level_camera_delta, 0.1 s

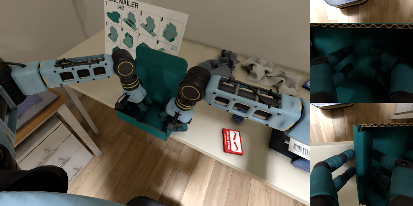R 64 485 290, -16 98 9, -86 -18 47, 23, tips 19 -19 130, 19 21 130, -19 21 130, -19 -18 129. L -58 502 354, 16 98 -9, -86 19 48, 29, tips 19 23 131, 19 -23 131, -19 -23 131, -19 23 131. Base. Head 20 52. Camera 1304, 0 79 62, 100 0 0

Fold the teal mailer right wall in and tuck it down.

R499503499494500489482t500502499i500493499m500493499r500504499 L498513500498500499512t500512502i500500500m500499500r500508503 B500500500
